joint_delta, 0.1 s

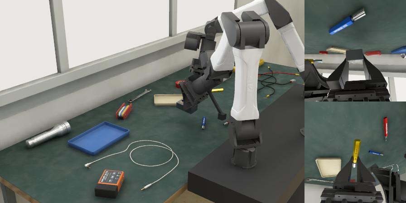R joints 29 32 84 55 73 -14, 395 -72 87, -1 32 -95, -70 67 23, 14. L joints 41 7 137 -11 115 28, 390 83 69, 78 -12 -62, 8 99 -10, 40. Camera -306 1168 649, 58 -71 -40, -78 -63 -1

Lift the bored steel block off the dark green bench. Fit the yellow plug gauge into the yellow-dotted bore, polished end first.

R484525439558464595490 L562468540469543549490
